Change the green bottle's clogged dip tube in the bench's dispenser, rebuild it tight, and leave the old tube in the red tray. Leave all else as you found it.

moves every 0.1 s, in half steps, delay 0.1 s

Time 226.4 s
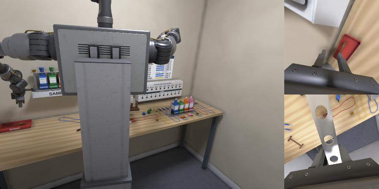C519 R499586523500600500598500519043e553491532 L280618514459582540550556434038e303521437

L512384500496488480500
L537394501496488478500
L568412502498486478500e500462500
L599446504498488478500
L616476507498488480500
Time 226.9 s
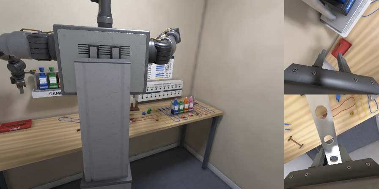C519 R499586523500600500598500519043e553491532 L291596514471589535566545439038e302512434

L624496509496490480500
L626502509498490480500
L626504507498492482500
L626504507500492482500e515490554
L624504507500492482500e517492562
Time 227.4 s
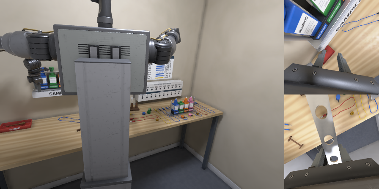C519 R499586524500600500598500519043e553491532 L322596517483593532576533445038e305511445

L626502509500492482500
L628504508500492482500
L626504509500492482500
L626504509502492481500
L624502509502494481500e538500574
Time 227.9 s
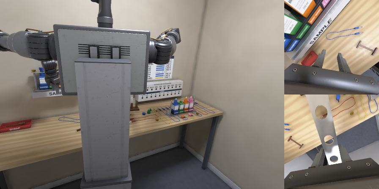C519 R499586524500600500598500519043e553491532 L353596519495594532584522451038e311511462

L626502507502494481500e542500577
L626502509502494481500e549504578
L624502509503494483500e554508577
L622502510505494483500e558510576
L624500509505494483500
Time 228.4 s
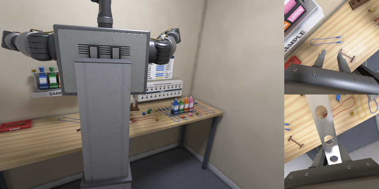C519 R499586524500600500598500519043e553491532 L384597522507593535589510456038e324512482

L622502510505496483500
L622500508505496483500
L610500508505496485500
L572500504
L531500502
